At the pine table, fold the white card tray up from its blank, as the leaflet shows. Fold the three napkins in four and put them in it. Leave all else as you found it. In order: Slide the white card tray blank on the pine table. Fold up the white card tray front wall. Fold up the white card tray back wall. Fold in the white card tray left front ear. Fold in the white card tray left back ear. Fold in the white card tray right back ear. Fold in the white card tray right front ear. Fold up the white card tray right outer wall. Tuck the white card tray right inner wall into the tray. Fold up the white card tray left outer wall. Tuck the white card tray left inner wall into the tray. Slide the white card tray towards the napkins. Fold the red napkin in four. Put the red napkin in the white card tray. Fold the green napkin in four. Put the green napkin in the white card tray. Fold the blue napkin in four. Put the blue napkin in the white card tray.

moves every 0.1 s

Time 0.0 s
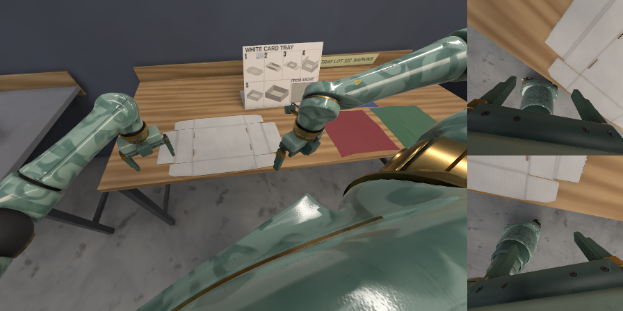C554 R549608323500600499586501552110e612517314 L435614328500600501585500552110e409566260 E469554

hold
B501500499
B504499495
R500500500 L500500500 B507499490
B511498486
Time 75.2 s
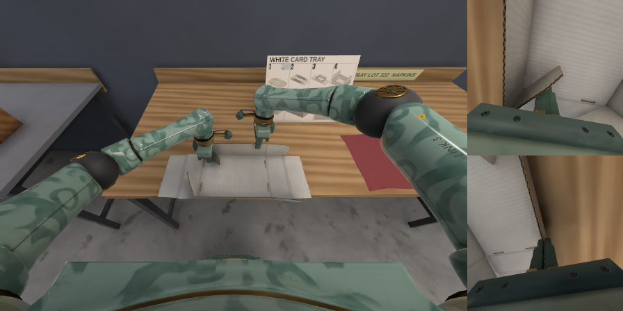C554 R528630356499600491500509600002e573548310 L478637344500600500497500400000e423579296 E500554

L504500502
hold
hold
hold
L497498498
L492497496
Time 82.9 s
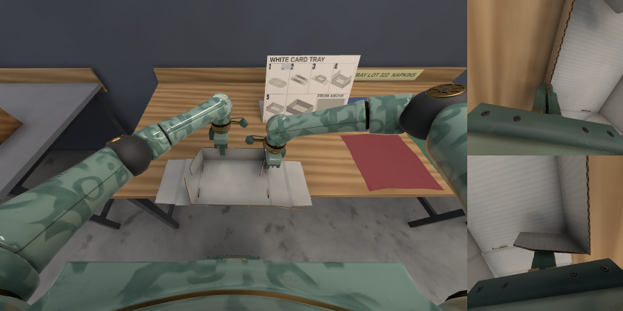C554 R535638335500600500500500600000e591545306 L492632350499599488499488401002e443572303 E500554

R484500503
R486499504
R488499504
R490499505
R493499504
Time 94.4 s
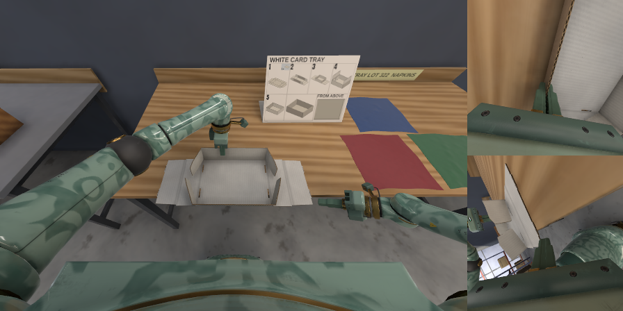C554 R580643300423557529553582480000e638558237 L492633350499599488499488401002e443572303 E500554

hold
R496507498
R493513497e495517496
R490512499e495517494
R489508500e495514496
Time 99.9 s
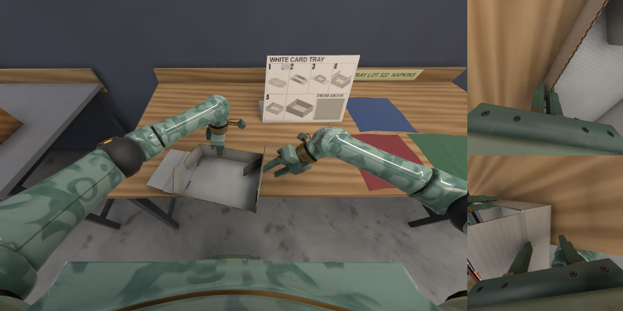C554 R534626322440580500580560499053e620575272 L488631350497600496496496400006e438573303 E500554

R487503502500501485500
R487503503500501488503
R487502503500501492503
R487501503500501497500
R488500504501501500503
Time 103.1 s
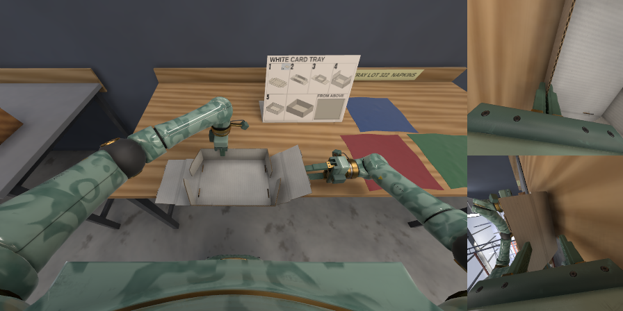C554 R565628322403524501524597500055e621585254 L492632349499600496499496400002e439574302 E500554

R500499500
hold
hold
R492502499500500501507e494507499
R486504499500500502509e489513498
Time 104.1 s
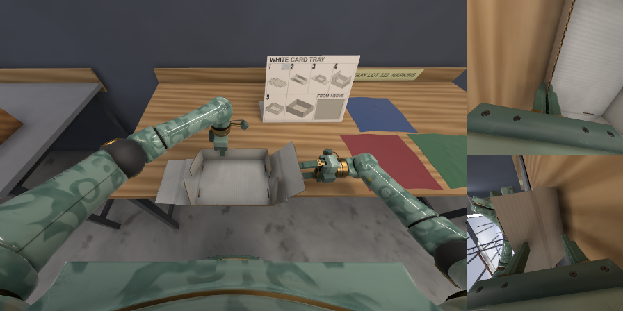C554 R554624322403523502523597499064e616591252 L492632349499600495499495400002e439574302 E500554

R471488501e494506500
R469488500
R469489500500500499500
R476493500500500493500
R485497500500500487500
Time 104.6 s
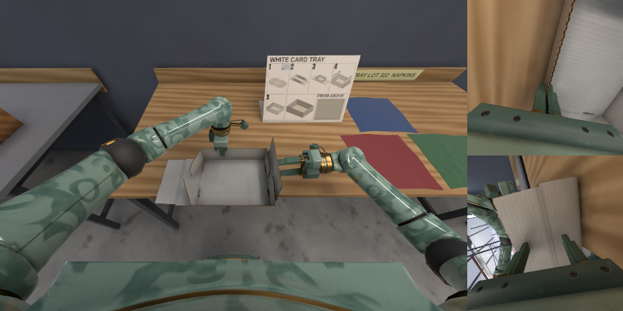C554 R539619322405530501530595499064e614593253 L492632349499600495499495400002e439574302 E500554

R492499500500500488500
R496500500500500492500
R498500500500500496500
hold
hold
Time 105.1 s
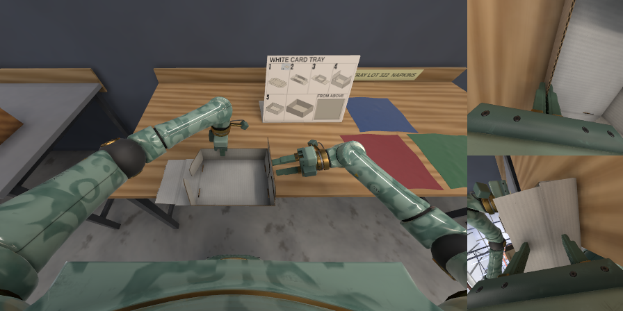C554 R537619322408540501540592500064e616590255 L492632349499600495499495400002e439574302 E500554

R500503500500500499500
R498505500500500497500
R492502499500500493500
R487497499500500489500
R488498500499500486500
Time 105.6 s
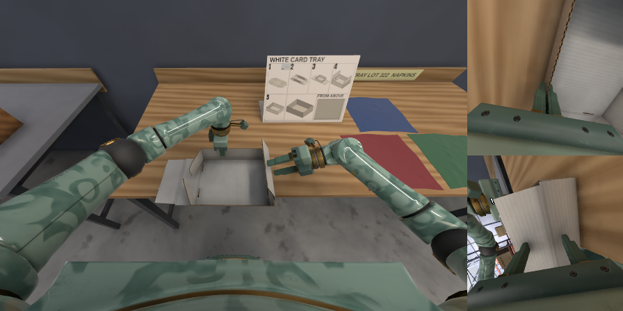C554 R534620322414551501551586499064e616589257 L492632349500600495498495400002e439574302 E500554

R491501500499500484503
R494503500500500484503
R495503500500500486500
R496502500500500490500
R498502500500500494500
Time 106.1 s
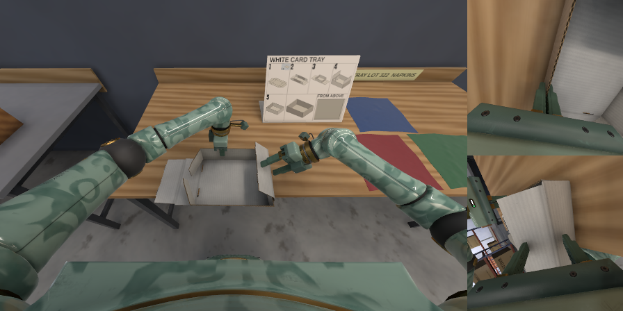C554 R532621322429571501571571499067e617585265 L491632349499600495498495400002e439574302 E500554

hold
hold
hold
R496503499499501495500
R494505498499501490500
R494506499499500488500
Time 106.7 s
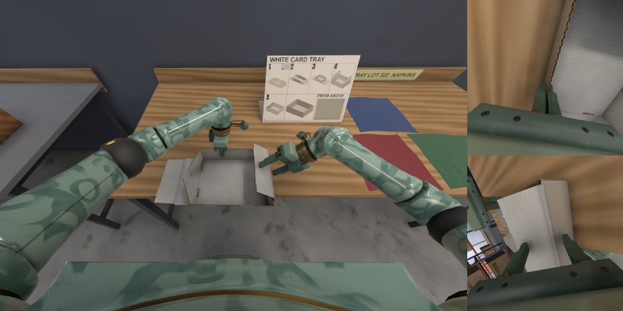C554 R531622322435576501576565498067e615584267 L491632349498600495498495400002e439574302 E500554

R496507499500500488497
R497508499500500489500
R497508499499500488495
R498508499499500487500
R499508499499500486497
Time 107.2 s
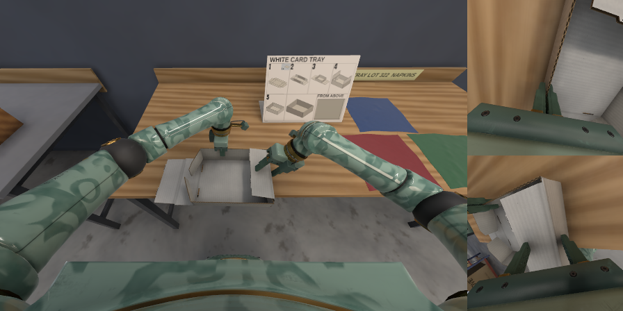C554 R529626322454589501589546498062e611582275 L492633349498600495498495400002e440574302 E500554

R500508499499500486500
R500508499499500487496
R500508499499500486500
R500507499499500486497e483499516
R500504499499499486500
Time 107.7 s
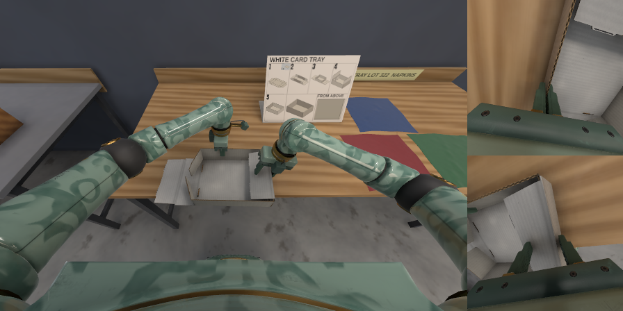C554 R530629322479598500598521497053e604580284 L492633349498600495499495400002e439574302 E500554

R500502499499499488500
R500501499500500488500
R500501499500500489500
R500501499499500494500
R501502499499500498500
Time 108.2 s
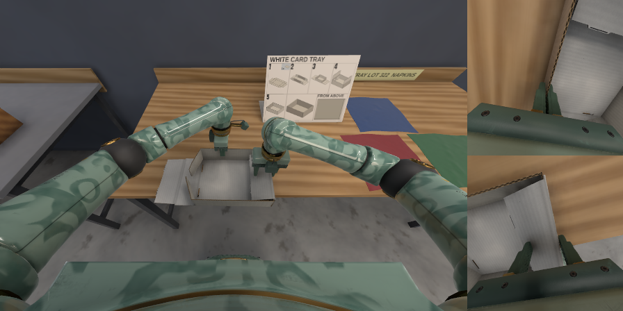C554 R530629322498600500600502498053e597577291 L492632349498600495499495400002e440574302 E500554

hold
R500501499500500500497
R500501499500500500497
hold
hold
hold
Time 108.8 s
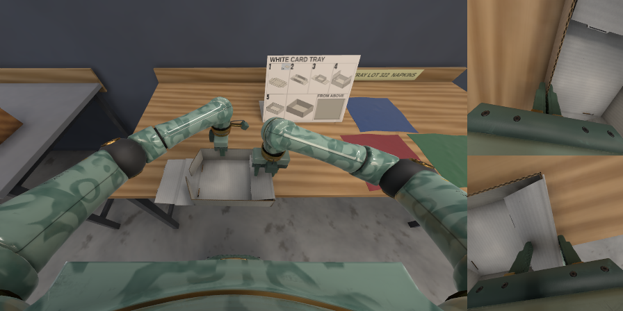C554 R530630322499600500600501498051e597577291 L492632349498600495499495400002e439574302 E500554

R501504499500500500496
R502506499500500500490
R502509499
R501510498499500500492
R502510498
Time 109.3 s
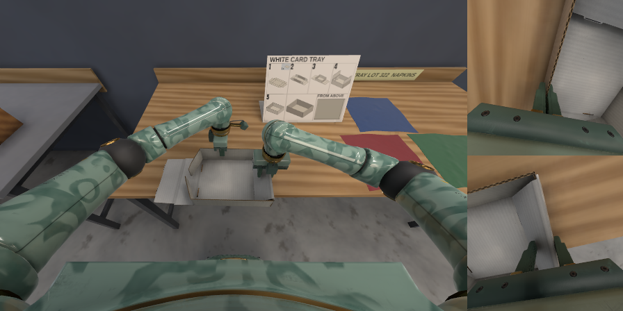C554 R532632322500600500600500498035e597578290 L491633349499600495498495400002e439574302 E500554

R502510499500500501491
R503508499
R503508499500501501493
R503507499
R503507499500500501494
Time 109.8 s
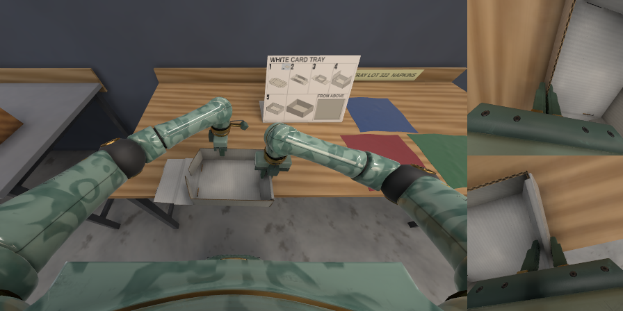C554 R533634322499600500600501498021e599579289 L491633349498600496498496400002e439574302 E500554

R504508499
R505508499
hold
hold
hold
R503506499
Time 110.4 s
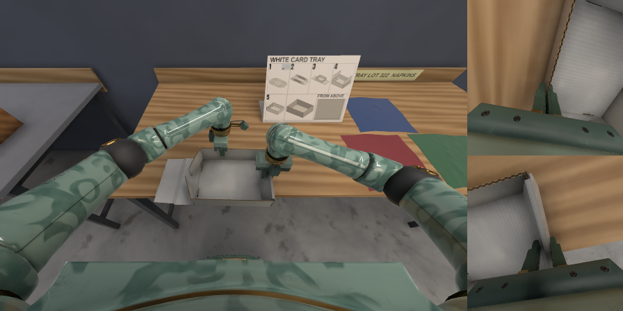C554 R534635322498600501600502498021e600580288 L492633349499600496498496400002e439574302 E500554

R503503499
R503501499
R502499499499500499490
R502498499
R502499499
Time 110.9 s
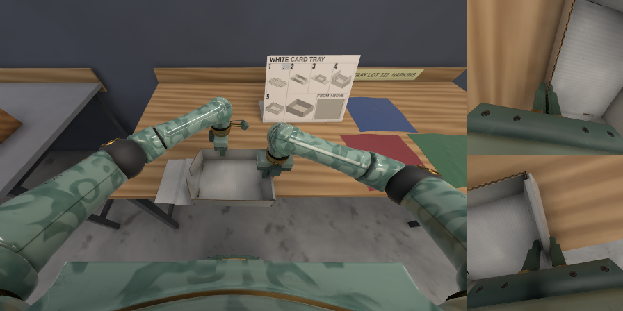C554 R534634322498600500600502499020e600579288 L492632349500600496498495400002e439574302 E500554

R502500499
R503500499
hold
hold
hold
R499500499499501498510
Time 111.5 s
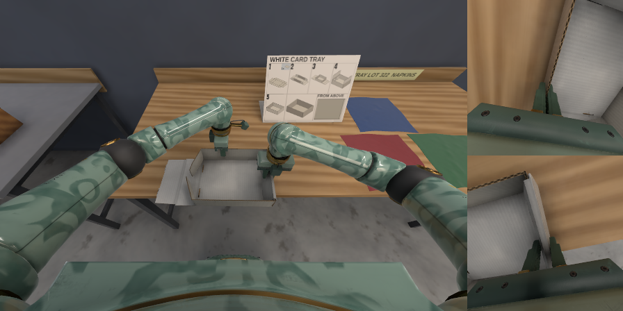C554 R535634322498600500600502499019e600579288 L492632349500600495499495400002e439574302 E500554

R496500499499501496515
R495502500499501495500
R496504500499500495504
R499507499500500495500
R500510499500500495500
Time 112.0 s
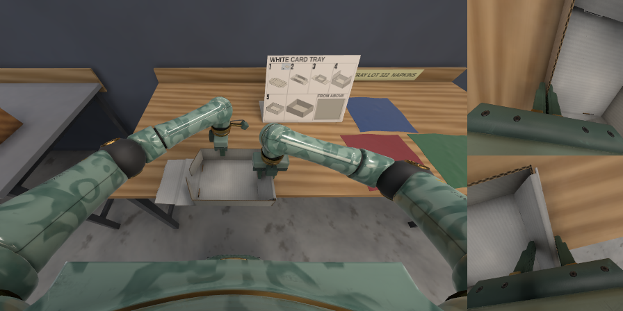C554 R533635322505600500600495498039e596579291 L492632349499600495499495400002e439574302 E500554

R501511499500500496500
R502510499500500497490
R503506499500500499500
R503501500500500501486
R504501500500501501500
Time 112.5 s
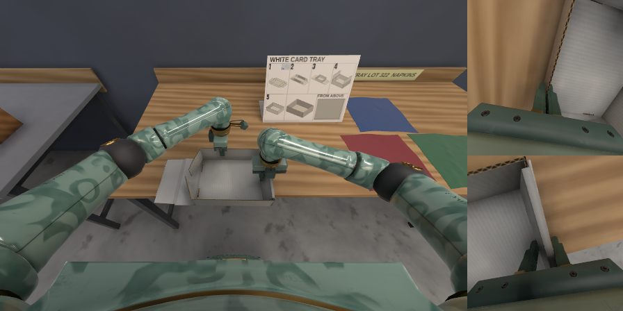C554 R534639322508600500600492499028e596580290 L491633349499600496499496400002e439574302 E500554

R504501500500501500490
R504500500500500501500
R504501500500500501491e503504495
R503501500500501502500
R503501500500501502495
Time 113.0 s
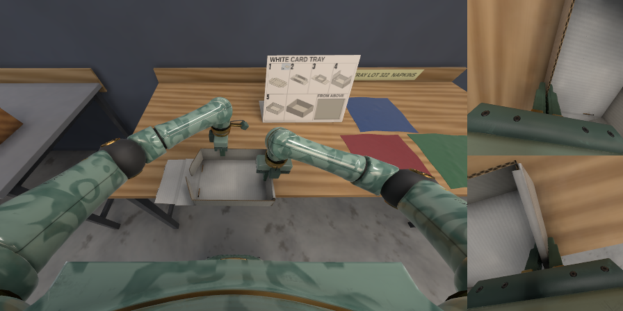C554 R535639322500600500600500499012e599581286 L492632349499600496499496400002e439574302 E500554

hold
R501500500
hold
hold
hold
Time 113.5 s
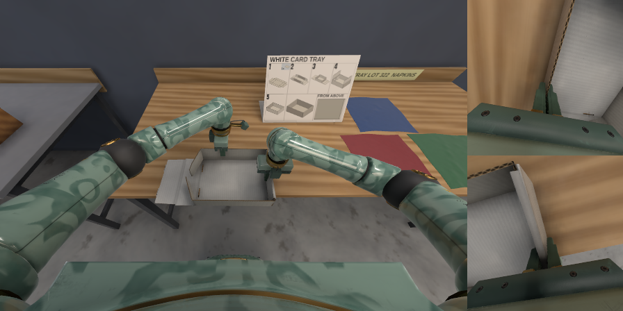C554 R536639322500600500600500499009e600581286 L492632349499600496499496400002e439574302 E500554

R501500500500501499500
R501500500500501498500
R501501499499501498500
R502501499499501498500
R502502499
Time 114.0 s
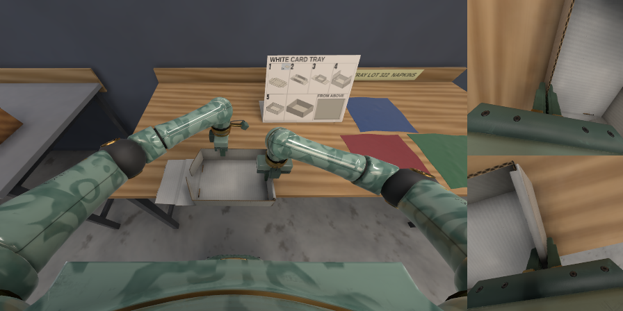C554 R536639322502600500600498499009e599581287 L492633349499600496499496400002e439574302 E500554

R502503500
R501504499
R502505499
hold
R502504499500501498500
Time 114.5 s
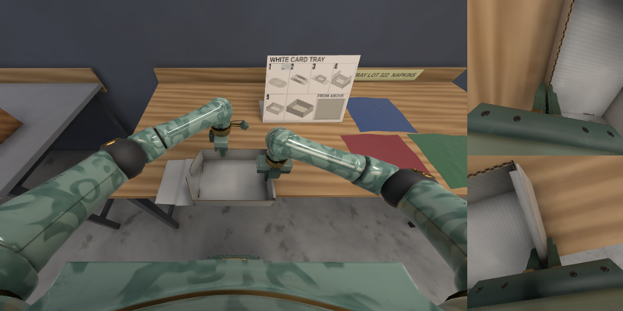C554 R536639322502600500600498499010e599581287 L492633349499600496499496400002e439574302 E500554

hold
hold
R501502499500501499500
R500500499500501500511
R500500499500501501500
R499499500500501501512
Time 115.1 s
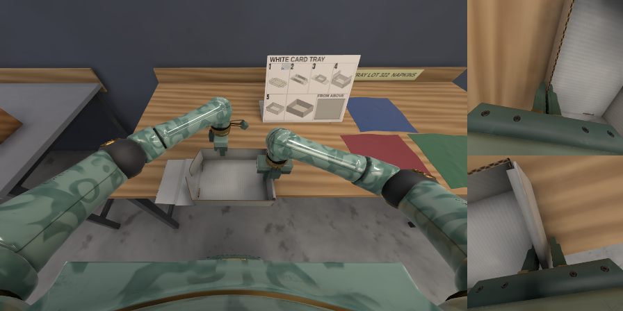C554 R536639322501600500600499498032e599581286 L492632349500600496499496400002e439574302 E500554

R499496500500500501500
R499493500500500501500
R500491500
R500490499
R500492499
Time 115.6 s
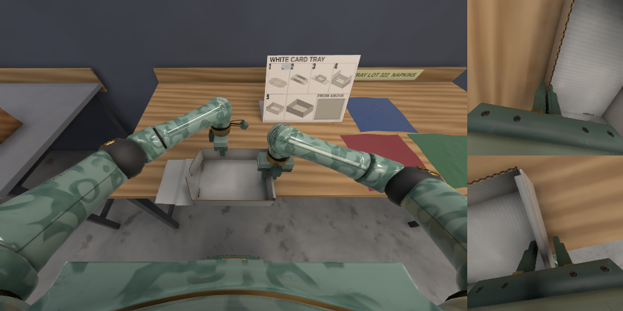C554 R536635322500600500600500498032e600580287 L492632349499600496499496400002e439574302 E500554

R500496500500500500503
R500498500
hold
hold
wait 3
R500487500
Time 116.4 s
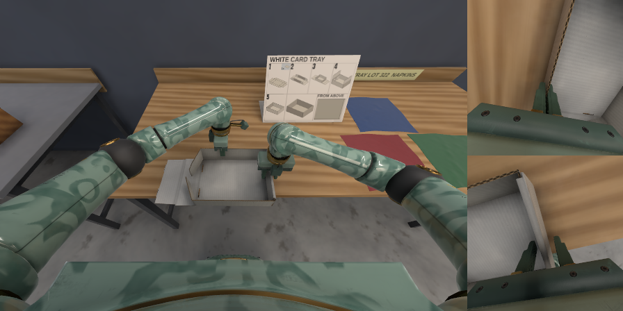C554 R536634322500600500600500498035e600579288 L492632349499600496499496400002e439574302 E500554

R500475500500500500497
R500472500
R500476500500500500482
R500484500
R500491500500500500486
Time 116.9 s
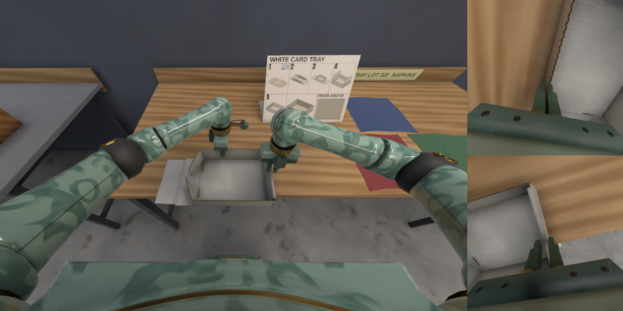C554 R536622322500600500600500498014e602572291 L492632349499600496499496400002e439574302 E500554

R500497500
R500501500
R500504500
R500505500
R500505500
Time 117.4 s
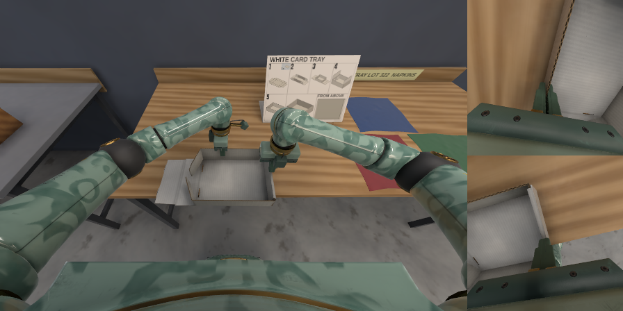C554 R536622322500600500600500498000e602572291 L492632349499600496499496400002e439574302 E500554

R500504499
R500504499
R500503500
hold
hold
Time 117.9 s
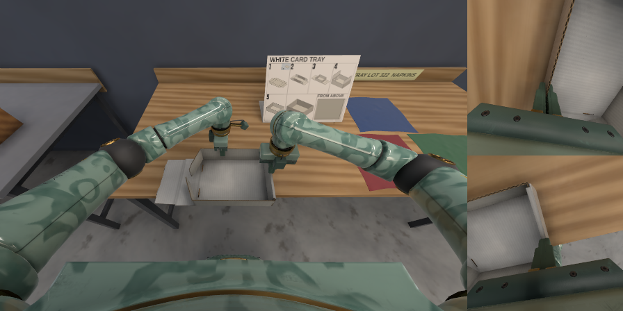C554 R536624323500600500600500498000e602573291 L492632349499600496499496400002e439574302 E500554

R500502499
R500504499
R500505499
R500506499
R500507499
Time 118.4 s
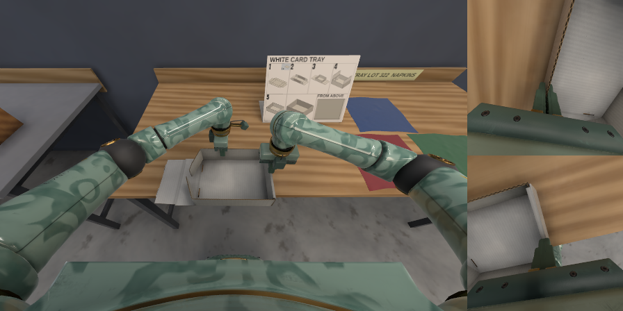C554 R536625323500600500600500498000e602573291 L492633349499600496499496400002e439574302 E500554

hold
hold
hold
R500500499
R501495499499500500518e500500500
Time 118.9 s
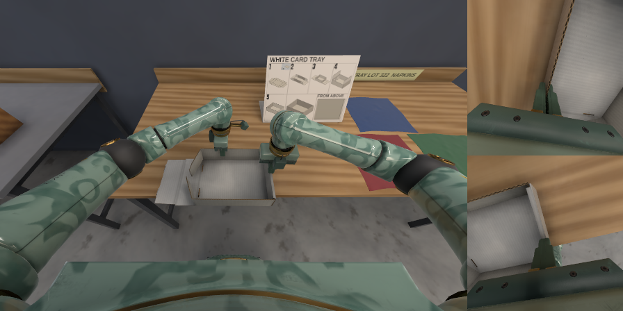C554 R536625323500600500600500498000e602573291 L492632349499600496499496400002e439574302 E500554

R500492499
R500493499500500500530
hold
R500502500
R500511500
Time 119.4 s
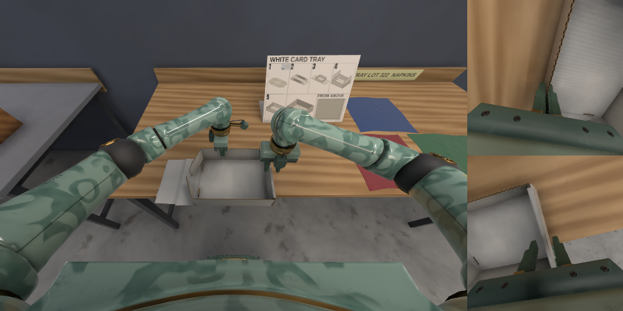C554 R536622322500600499600500498030e602573291 L492632349500600496499496400002e439574302 E500554

R500519499
R500524500
R500525500501500500497
R500519500
R500512499
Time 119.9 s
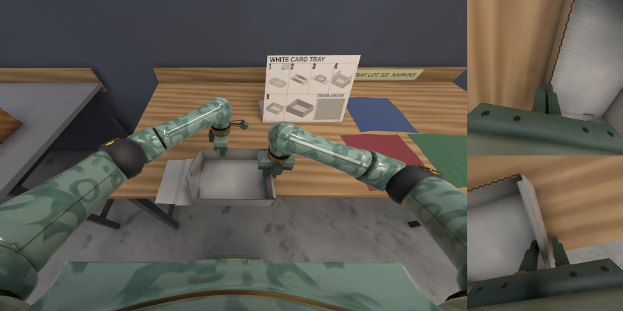C554 R536635322500600500600500498027e600579288 L492632349500600496499496400002e439574302 E500554

R500506499
hold
hold
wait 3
R500502500500500500491
R500504500500500500484
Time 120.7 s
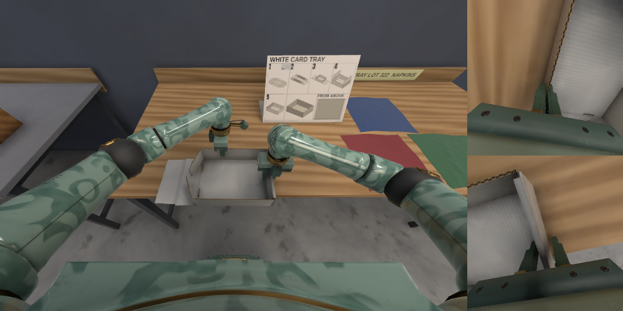C554 R536637322500600500600500498027e600580287 L492632349500600496499496400002e439574302 E500554

hold
R500501499
hold
hold
hold
R500499500500500500503
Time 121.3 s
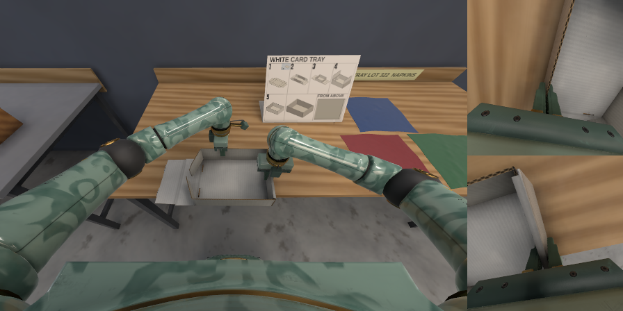C554 R536638322500600500600500498011e600581287 L492632349500600496499496400002e439574302 E500554

hold
R500500500500500500495
hold
hold
hold
L500499499500500499514
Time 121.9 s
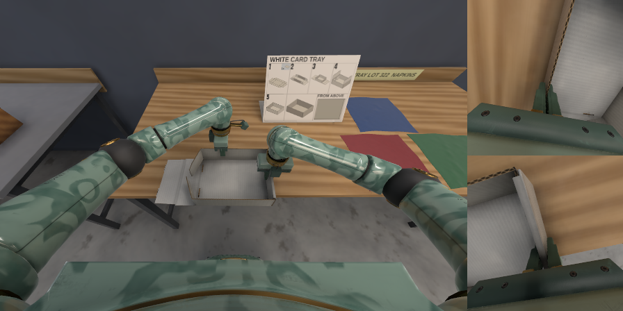C554 R536638322500600500600500498010e600581287 L492632349499600496499496400002e439574302 E500554

hold
R500499499
L500500500500500500500
L500494500
L500483499
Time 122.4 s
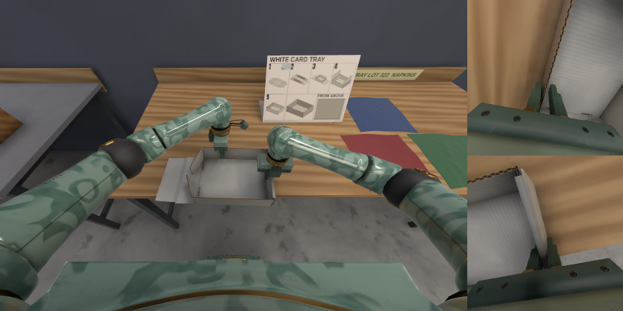C554 R536638322500600500600500498010e600581287 L492631349500600496499496400016e438573302 E500554

L497476498499497499500
L494473495497492497500
L491474493496489495497
L488480491496489495500
L485487489496488495500
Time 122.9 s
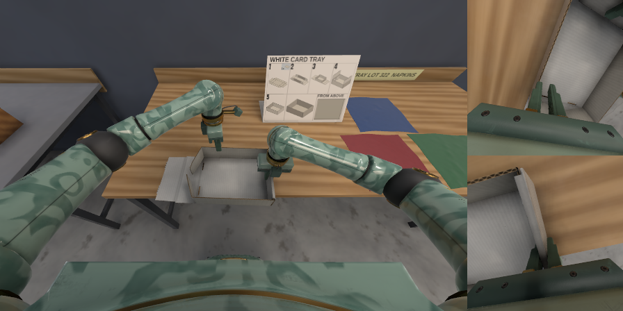C554 R536638322500600500600500498010e600581287 L489619347506600493511492401013e429569303 E500554

L483494488495488495500
L482498487495488495500
L482499487495488494500
L481500486495487494497
L480500486496487495500
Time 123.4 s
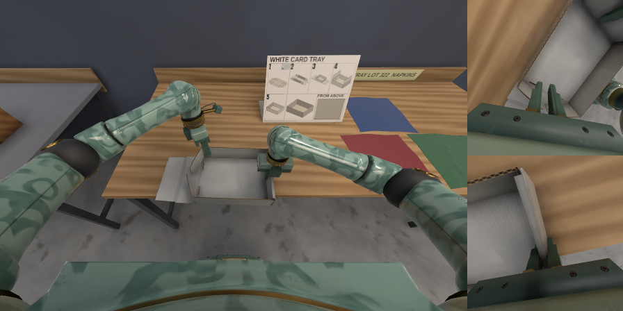C554 R536638322500600500600500498010e600581287 L479617340519597487532481407013e413570297 E500554

L480500486495487495500
L479500486495487494500
L479500486495487494500
L479500486495486494500
L479500486495486494500
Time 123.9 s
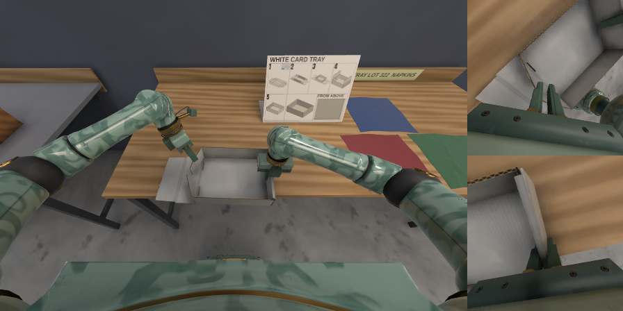C554 R536638322500600500600500498010e600581287 L466617332535593486554468422010e398572287 E500554

L478500485495486493503
L478500485495486493497
L478500485495486494500
L478500486495485494495
L477499486495485494500
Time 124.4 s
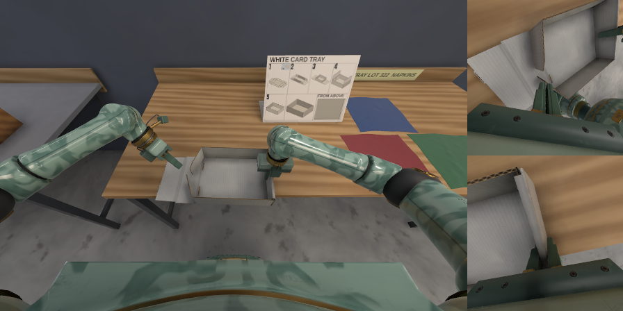C554 R536638322500600500600500498010e600581287 L455617325548587489567455441002e383570272 E500554

L478499486495486493495
L478500486495486493500
L478501487495486494500
L479502487495486494500
L480506486495486494500
